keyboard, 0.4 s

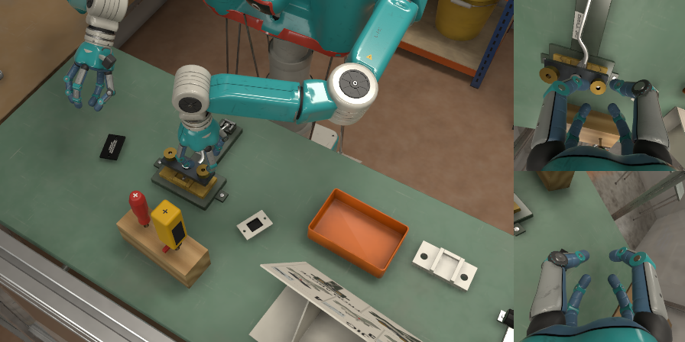R -382 959 798, -29 70 -66, -94 -6 34, 42, tips 0 -28 123, 28 0 123, 0 28 123, -28 0 123. L -129 1009 685, 0 100 -1, 87 0 49, 43, tips 0 29 123, 28 0 123, 0 -28 123, -28 0 123. Base. Camera 1130, -1 84 54, 100 2 0

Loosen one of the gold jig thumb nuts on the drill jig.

L> a3 f21 s4 e3
